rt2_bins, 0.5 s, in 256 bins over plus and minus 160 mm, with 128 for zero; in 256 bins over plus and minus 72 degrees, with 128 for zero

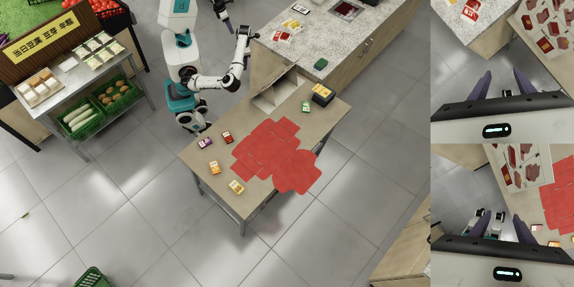R 401 -169 355, 0 5 -100, 0 -100 -5, 64. L 409 168 356, 34 -5 -94, -2 -100 5, 64. Base. Camera 46 -1396 1664, 4 48 -88, 97 -22 -8

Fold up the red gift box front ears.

0 127 128 128 128 128 128 128 128 128 128 128 128 128 127 187 119 97
